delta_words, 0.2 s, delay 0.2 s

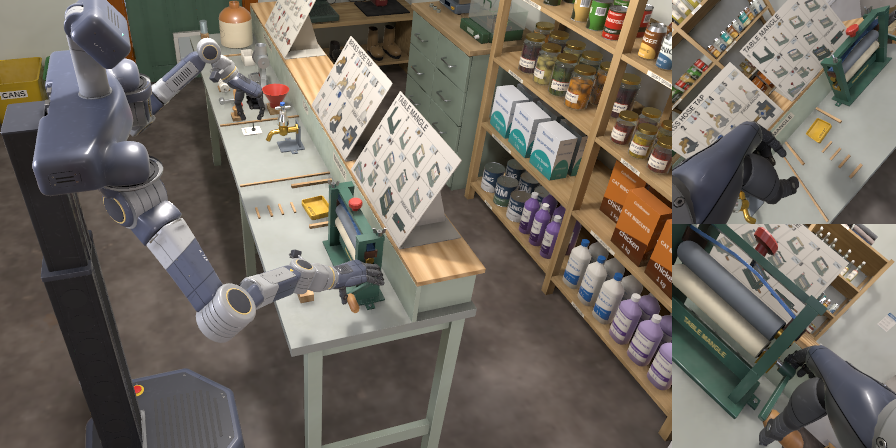R 92 1148 1218, 38 90 22, 78 -44 46, 96, tips 15 -10 124, 21 104 125, 4 100 125, -13 95 122, -28 96 107. L -247 921 1751, 0 100 -1, -100 0 -3, 19, tips 16 -24 125, 14 -72 125, 6 -43 74, -10 -41 66, -21 -39 60. Base. Camera 1243, 1 61 79, 100 -2 0

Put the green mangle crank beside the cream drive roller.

R right 1 up 1 away 1 close 1t500498500i500502499m500503500r500504500l500503498 L right 0 close 1t500500500i499501500m500500500l499500500 B500500500
